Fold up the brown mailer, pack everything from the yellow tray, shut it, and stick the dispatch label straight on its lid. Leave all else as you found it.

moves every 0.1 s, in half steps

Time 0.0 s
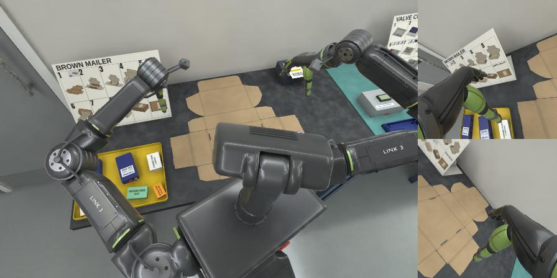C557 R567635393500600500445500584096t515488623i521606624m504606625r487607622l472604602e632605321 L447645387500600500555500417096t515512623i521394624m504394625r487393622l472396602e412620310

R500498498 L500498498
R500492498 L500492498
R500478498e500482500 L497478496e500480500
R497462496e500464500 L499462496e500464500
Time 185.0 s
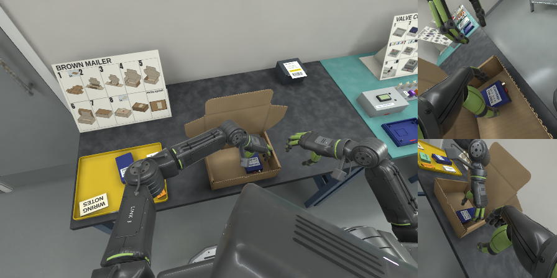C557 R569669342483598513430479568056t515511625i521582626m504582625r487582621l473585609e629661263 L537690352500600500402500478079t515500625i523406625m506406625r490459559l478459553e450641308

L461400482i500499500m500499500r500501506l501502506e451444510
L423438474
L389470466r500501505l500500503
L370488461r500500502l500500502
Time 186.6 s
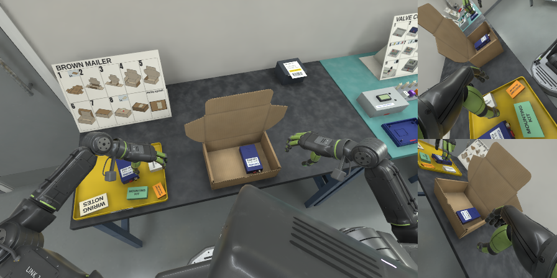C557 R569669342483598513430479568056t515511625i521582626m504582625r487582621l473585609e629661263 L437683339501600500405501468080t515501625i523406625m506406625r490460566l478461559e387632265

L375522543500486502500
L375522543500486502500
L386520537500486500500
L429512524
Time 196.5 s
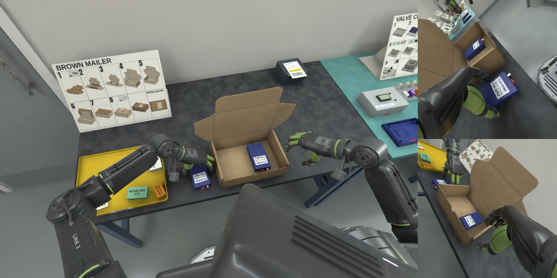C557 R569669342483598513430479568056t515511625i521582626m504582625r487582621l473585609e629661263 L482699344500600500403500475081t515501625i524406625m506405625r490460566l479461560e407644287

L494530489500482500500
L497528494
L500518498
hold
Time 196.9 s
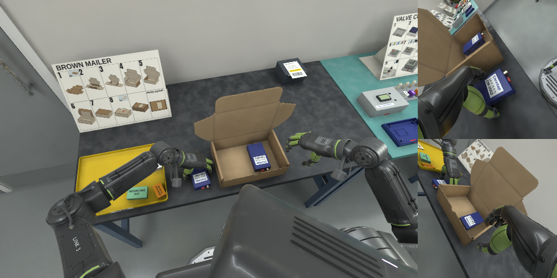C557 R569669342483598513430479568056t515511625i521582626m504582625r487582621l473585609e629661263 L482705343500600500405500467081t515501625i524406625m506405625r490460566l479461560e406647285

L500498498
hold
Lt500496500i500505500m500505500
hold
Lt500496500i500505500m500505500
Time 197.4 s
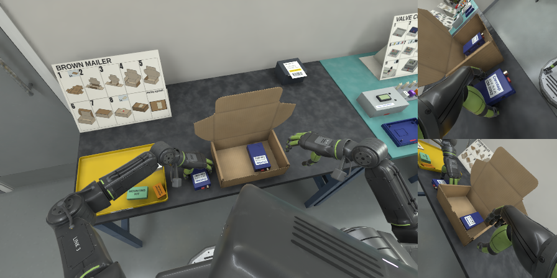C557 R569669342483598513430479568056t515511625i521582626m504582625r487582621l473585609e629661263 L482705343500600500405500468074t515498625i524410625m506409625r490460566l479461560e406647284

Lt500496500i500501500m500505500
Lm500505500
Lt500496500i500499500m500501500
Lt500496500m500499500
hold
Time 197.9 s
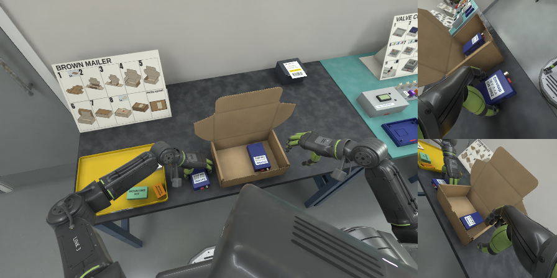C557 R569669342483598513430479568056t515511625i521582626m504582625r487582621l473585609e629661263 L482705343500600500405500468067t515492625i524410625m506411625r490460566l479461560e406647285

Lt500496500
hold
Lt500499500i500502500m500502500
Lt500491499i500506500m500506499r500500498l500500498
Lt501482498i499510500m500510499r500500497
Lt501478497i499510500m500511499r500500497l501500497
Lm500511499r500500497
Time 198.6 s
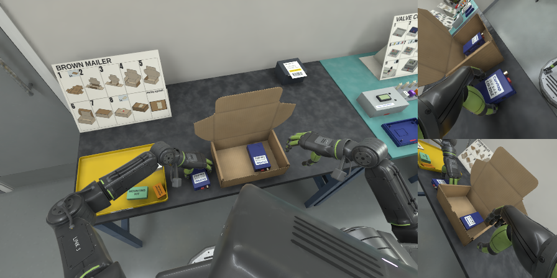C557 R569669342483598513430479568056t515511625i521582626m504582625r487582621l473585609e629661263 L482705343500600500405500468061t516489624i524413625m506413625r490460563l479461557e406647284

Lt501477496i499513499m500514498r500500497l501499497
L500498498500498500500r500500497
Lr500500497l500500498
Lt501476497i499511500r500499497l500500498
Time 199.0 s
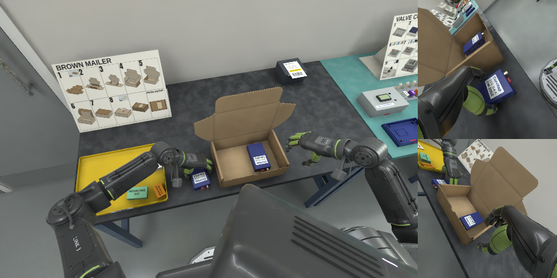C557 R569669342483598513430479568056t515511625i521582626m504582625r487582621l473585609e629661263 L482705343500600500406500467061t515489624i523414625m506414625r490460559l479460554e406647284

L497490496500502500500
L499454496500506500500
L501412496502508500500r499499498l500499499e488458512
L501390496502510500500e488448516
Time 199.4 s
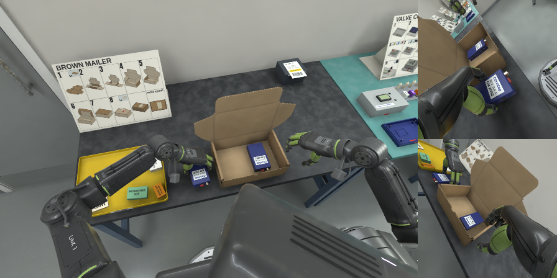C557 R569669342483598513430479568056t515511625i521582626m504582625r487582621l473585609e629661263 L482693342500600500404500471061t515489624i523414625m506414625r490459557l479460552e405642286

L507396495500510500500e495452517
L533422503500508500500r500499499l500499499e519466531
L559450513500506500500e542480544
L582474521e561492553
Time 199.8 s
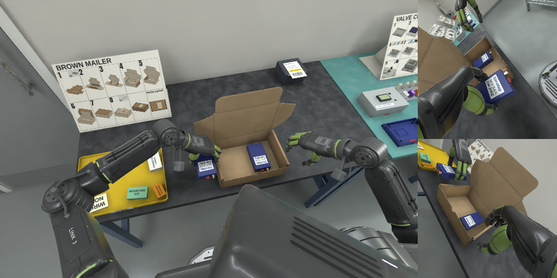C557 R569669342483598513430479568056t515511625i521582626m504582625r487582621l473585609e629661263 L491679344500600501403500476061t515489625i523414625m506414625r490458556l478458551e408635292

L596486527e574496555
L600496526e584500553
L596500527e584500545
L585508524e579502536
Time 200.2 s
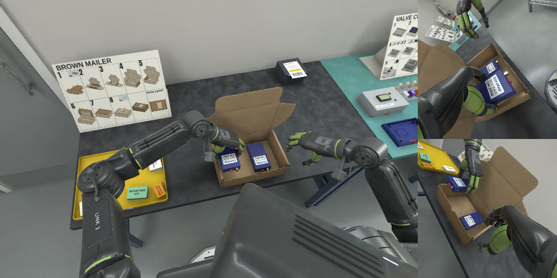C557 R569669342483598513430479568056t515511625i521582626m504582625r487582621l473585609e629661263 L512679350499600500403499477061t515489625i523414625m506414625r490458556l478458551e425635303

L570518521e569508525
L540538512e544522509
L512556502e520530497
L498566498e509534490
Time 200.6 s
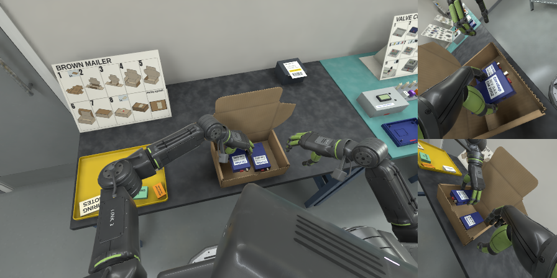C557 R569669342483598513430479568056t515511625i521582626m504582625r487582621l473585609e629661263 L520689353499600500403499476061t515489625i523414625m506414625r490458556l478458551e435638306

L496566499e511536490
L498560500e513532492
L500552498e511526492
L500538498
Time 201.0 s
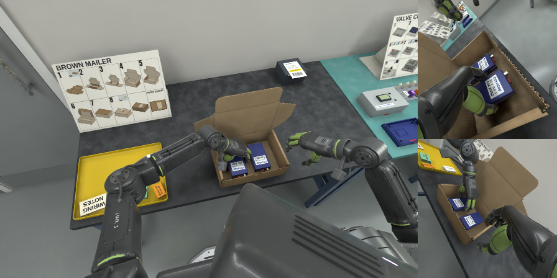C557 R569669342483598513430479568056t515511625i521582626m504582625r487582621l473585609e629661263 L520702353500600500403500476061t515489625i523414625m506414625r490458556l478458551e437645304

L498526498
L498512498
L497502496
hold
hold
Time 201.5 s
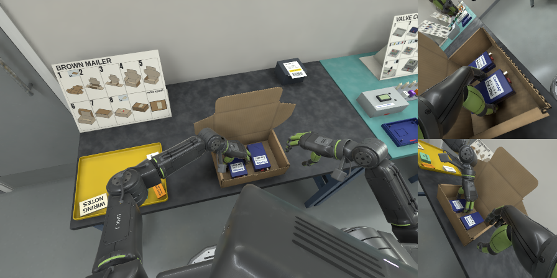C557 R569669342483598513430478568056t515511625i521582626m504582625r487582621l473585609e629661263 L520704354500600501403500476061t515489624i523414625m506414625r490458556l478458551e438647303

Lt501488499i500506500m500507499
L497500496t500499500i500500501m500501500
L497498496t500502500i500498500m500498500
L497488496t500504500i500496500m500496500
L497440496t500511500i500491500m500491500r500501502l500501501
L495390495i500492500m500492500r500503503l500500503
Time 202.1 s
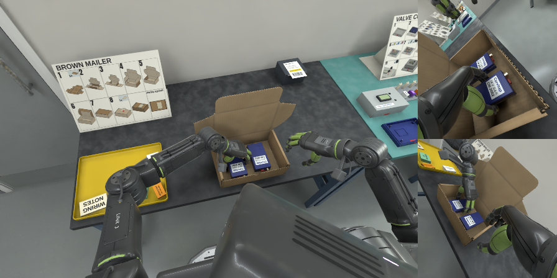C557 R569669342483598513430479568056t515511625i521582626m504582625r487582621l473585609e629661263 L520700353500600500403500476072t515495625i524408626m507408625r490458556l478459551e437645304

L480380489t500505500i500498500m500497500r500501506l500501503e465442510
L458400479m500501500r500500504l501502506e449450498
L421436464r500500503e421468477
L389466453r500500502l500500503e397484454
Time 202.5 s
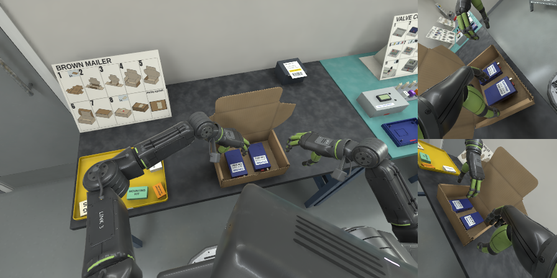C557 R569669342482598513430478568056t515511625i521582626m504582625r487582621l473585609e629661263 L511679349500600501403500476080t515500625i523406626m506405625r490460562l479461557e425635303

L370486450r500500502l500500502e390498435
L367494453r500500502e399498427
L367500457r500500502e408494422
L374506462498498500500r500500502
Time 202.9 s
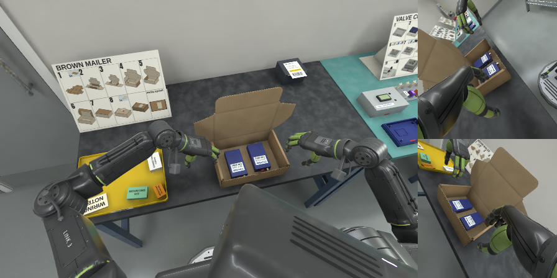C557 R568669342483598513430478568056t515511625i521582626m504582625r487582621l473585609e629661263 L483677340500600501403500476080t515500625i523406626m506406625r490460565l478461559e402633287

L397510478498482500500
L424510496498466500500
L445510513498452500500
L457512521500446500500
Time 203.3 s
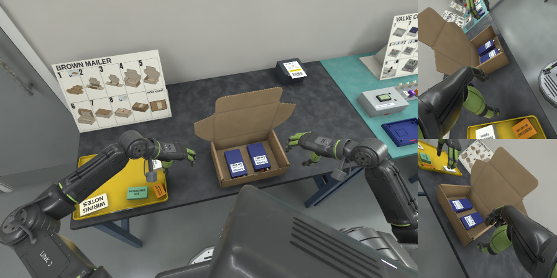C557 R569669342483598513430478568056t515511625i521582626m504582625r487582621l473585609e629661263 L466679338500600500411500455080t515500625i523406626m506406625r490460566l478461559e392633274

L461512523500442500500
L461510521500442500500
L461510521500442500500
L461510523500442502500
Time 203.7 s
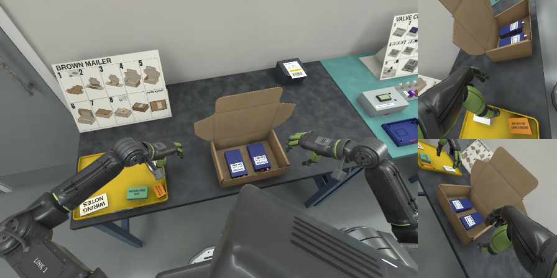C557 R569669342483598513430479568056t515511625i521582626m504582625r487582621l473585609e629661263 L457682343500600500437500422080t515500625i524406626m506406625r490460566l478461559e389633270

L463510522500442502500e497500496
L463510522502442500500
L461510523502442500500
L461510521500442500500
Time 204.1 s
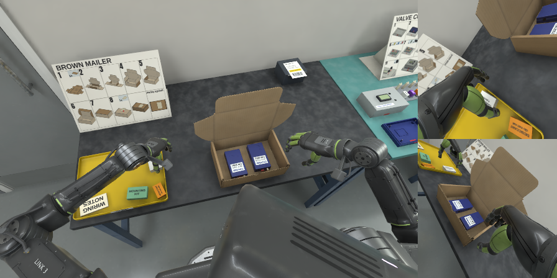C557 R569669342483598513430479568056t515511625i521582626m504582625r487582621l473585609e629661263 L449685349500600500475500403080t515500625i524406626m506406625r490460566l478461559e389635269

L461508523500442502500
L461510523500442502500
L461510523500440500500
L465510520500446500500
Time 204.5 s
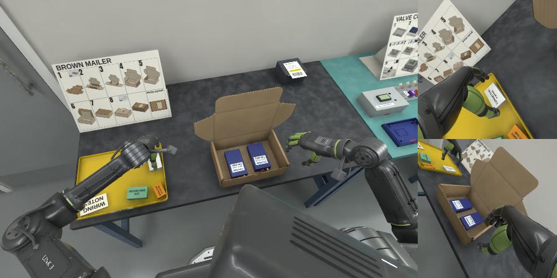C557 R569669342483598513430479568056t515511625i521582626m504582625r487582621l473585609e629661263 L441687354501600500519500402080t515500625i524406626m506406625r490460566l478461559e393638272

L480504511500466502500
hold
L500498498
hold
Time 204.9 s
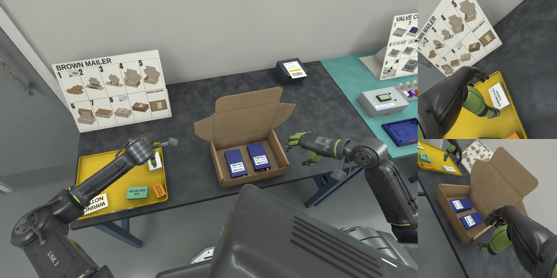C557 R569669342483598513430479568056t515511625i521582626m504582625r487582621l473585609e629661263 L438688356500600500533500406080t515500625i524406626m506406625r490460566l478461559e394640274

L500504498t500507500i500493500m500494500
L500528498500498500500
L500554498500494500500i500496499m500495500e508518501
L500560498
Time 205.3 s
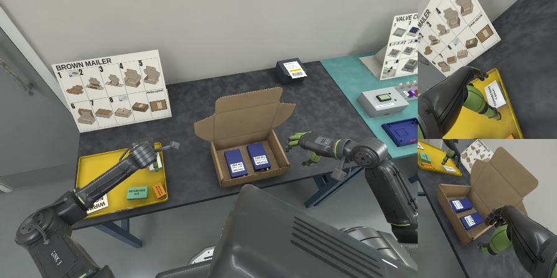C557 R569669342483598513430479568056t515511625i521582626m504582625r487582621l473585609e629661263 L438696356500600500536500407093t515507624i524400626m507400625r490460566l478461559e395642275

L500548498502498500500
L500536498
L500526498
L500514498
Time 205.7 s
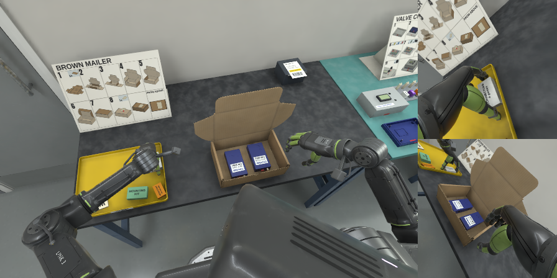C557 R569669342483598513430479568056t515511625i521582626m504582625r487582621l473585609e629661263 L438704356500600500536500407093t515507624i524399625m507399625r490460566l478461559e397646274

hold
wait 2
Lt500496500i500506500m500505500
hold
Lt500496500i500505500m500505500
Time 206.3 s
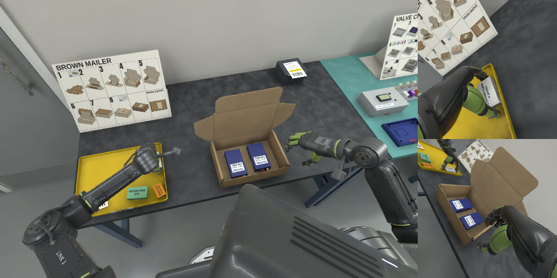C557 R569669342483598513430479568056t515511625i521582626m504582625r487582621l473585609e629661263 L438704356500600500536500407084t515503625i524405625m507404625r490460566l478461559e397646274

Lt500496500i500505500m500505500
Lt500496500i500505500m500505500
Lt500497500i500505500m500505500
Lt500497500i500505500m500505500
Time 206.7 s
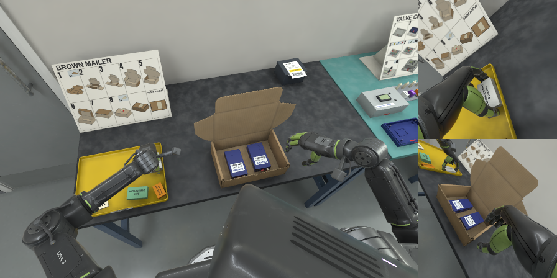C557 R569669342483598513430479568056t515511625i521582626m504582625r487582621l473585609e629661263 L438704356500600500536500407074t515499625i524411625m506410625r490460566l478461559e397646274

Lt500497500i500505500m500505500
Lt500501500i500501500m500501500
Lt500493501i500503501m500502500r500500499
Lt500484500i500506500m500506499r500500497l501500497
Lt501477500i499510500m500509499
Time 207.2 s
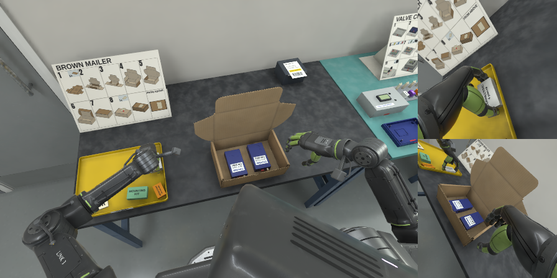C557 R569669342483598513430479568056t515511625i521582626m504582625r487582621l473585609e629661263 L438704356500600500536500407071t515497625i524412626m507412625r490460564l479461558e397646274

Lt501480500m500510499r500500497
Lt501480500i499512500m499511499r500500497l501500498
Ll501499498
Lr500500497l500500498
Li500511499l500500498
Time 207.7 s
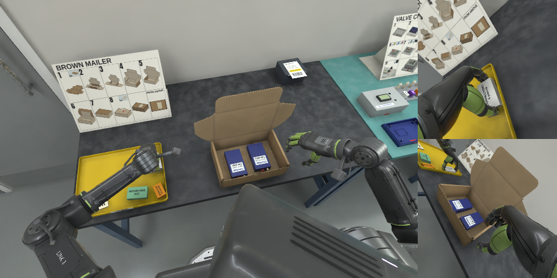C557 R569669342483598513430479568056t515511625i521582626m504582625r487582621l473585609e629661263 L438704356500600500536500407070t515498625i523413626m506412625r490460560l479460554e397646274

L500472498t500479499r500499497l500500498
L500426498500502500500
L507408493500512500500i499510500m500509499r500499498l500499498
L518430485500528500500e481462495
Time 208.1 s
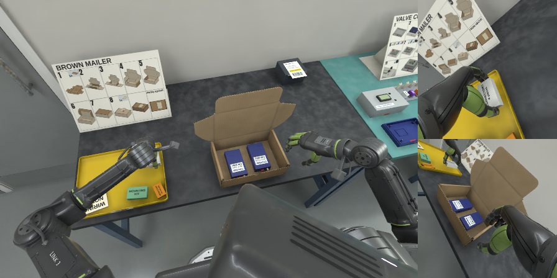C557 R569669342483598513430479568056t515511625i521582626m504582625r487582621l473585609e629661263 L439690355500600501530501405070t515498625i524413625m506412625r490459557l479460552e395641274

L527460479500542500500
L533478478500550498500t501479500r499499499l500499499
L535486476500554498500
L534488474500558500500
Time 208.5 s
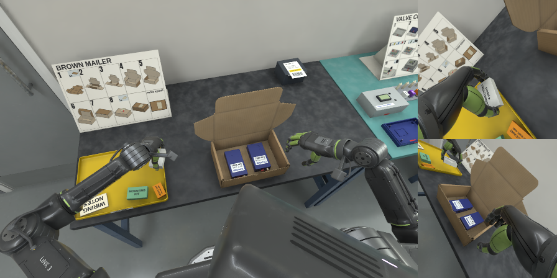C557 R569669342483598513430479568056t515511625i521582626m504582625r487582621l473585609e629661263 L446686350500600501493501400070t515498625i523413625m506412625r490458556l478459551e391637271

L536488474500558500500r500498499
L535486476500556498500
L535486476500556498500
L534488474500556500500
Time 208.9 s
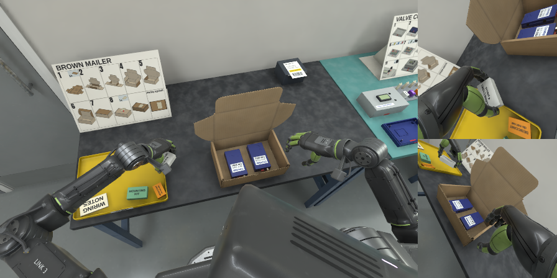C557 R569669342483598513430479568056t515511625i521582626m504582625r487582621l473585609e629661263 L454683346500600501453501412070t515498625i523413625m506412625r490457555l478459551e389634269

L536488474500556500500
L537486476500558500500
L535486476498556500500
L534486474498556498500
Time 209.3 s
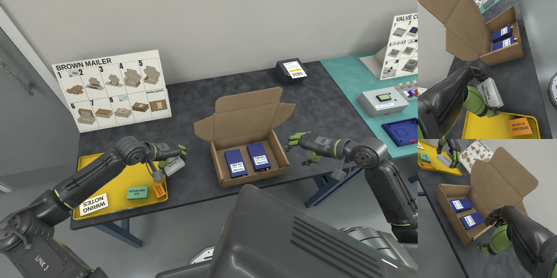C557 R569669342483598513430479568056t515511625i521582626m504582625r487582621l473585609e629661263 L461681341499600500424500435070t515498625i523413625m506412625r490457555l478459551e390633272

L537486476500558498500e512496522
L537488476500556500500e517496530
L548490486500546500500
L571492500500532500500
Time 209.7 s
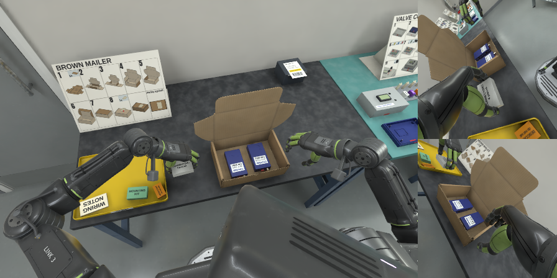C557 R569669342483598513430479568056t515511625i521582626m504582625r487582621l473585609e629661263 L472679337500600500404500472070t515498625i523413625m506412625r490457555l478459551e394632278

L592494515500518500500
L604496527
L611498532e581504572
L613500532e586498567
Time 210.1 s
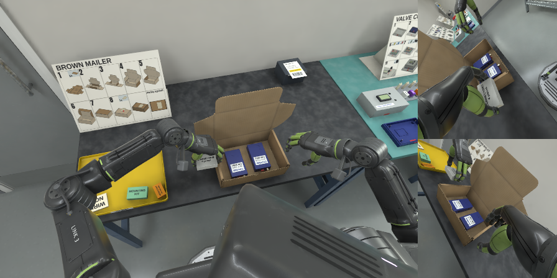C557 R569669342483598513430479568056t515511625i521582626m504582625r487582621l473585609e629661263 L492679343500600499403499477070t515498625i523413625m506412625r490457555l478459551e409634293

L615502532e593498562
L613506532e596500553
L613508532
L613506534
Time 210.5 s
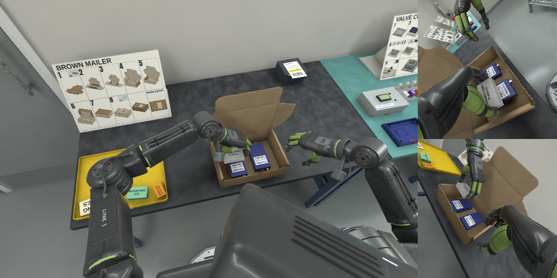C557 R569669342483598513430479568056t515511625i521582626m504582625r487582621l473585609e629661263 L520681351499600499403499477070t515498625i523413625m506412625r490457555l478459551e430634305

L611508532
L608510531e613484524
L587520526e600486514
L552536520e569508501
